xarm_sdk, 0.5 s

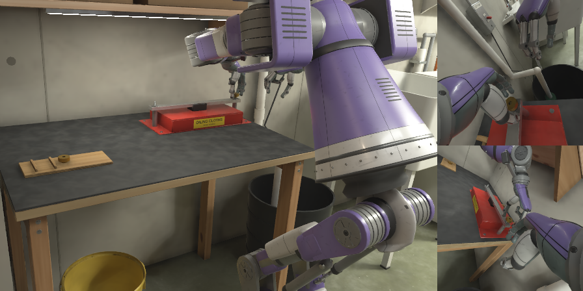R 533 -279 110, 15 20 -97, 62 74 25, 43, tips 15 18 124, 24 76 126, 7 75 125, -10 40 66. L 620 -151 94, 0 0 -100, -47 88 0, 45, tips 15 -17 125, 24 -77 126, 6 -76 125, -10 -40 65. Base. Camera -628 777 433, 77 -53 -34, -55 -83 7
right.set_servo_cartesian([532.9, -279.2, 110.1, 165.5, -0.4, 140.4])
right.set_gripper_position(380)
right.move_thumb(14.6, 17.7, 124.5)
right.move_index(24.2, 75.7, 125.8)
right.move_middle(6.6, 75.4, 125.0)
right.move_ring(-9.7, 40.3, 65.6)
left.set_servo_cartesian([619.7, -150.8, 94.5, -179.8, 0.0, -151.7])
left.set_gripper_position(396)
left.move_thumb(14.6, -16.8, 124.6)
left.move_index(24.0, -76.7, 125.8)
left.move_middle(5.9, -76.4, 125.4)
left.move_ring(-9.7, -40.0, 65.4)
base.move(0.0, 0.0, 0.0)

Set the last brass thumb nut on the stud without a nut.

right.set_gripper_position(381)
right.move_thumb(14.7, 17.7, 124.5)
right.move_index(24.2, 75.9, 125.8)
right.move_ring(-9.7, 40.3, 65.7)
left.set_servo_cartesian([606.1, -81.5, 116.6, -179.2, 0.3, -147.3])
left.set_gripper_position(398)
left.move_thumb(14.6, -17.3, 124.6)
left.move_middle(6.7, -76.2, 125.4)
left.move_ring(-9.8, -40.0, 65.9)
